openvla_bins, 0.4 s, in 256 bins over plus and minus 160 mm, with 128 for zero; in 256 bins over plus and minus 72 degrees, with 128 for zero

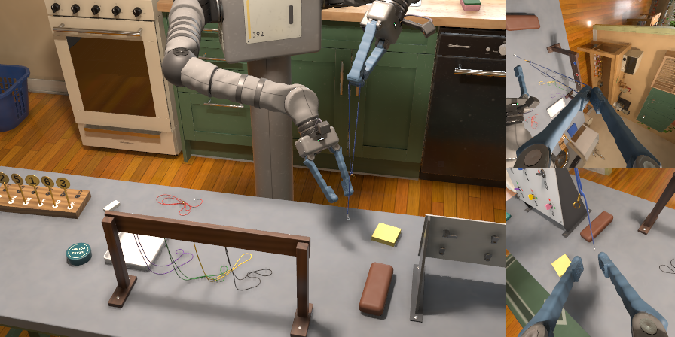R 214 62 1552, 40 91 -10, -87 34 -37, 30. L 216 -188 1316, -46 88 -15, -39 -35 -85, 0. Camera 1965, -5 -80 -60

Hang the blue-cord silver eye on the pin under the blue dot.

137 153 112 130 148 143 62 125 128 128 127 104 110 0
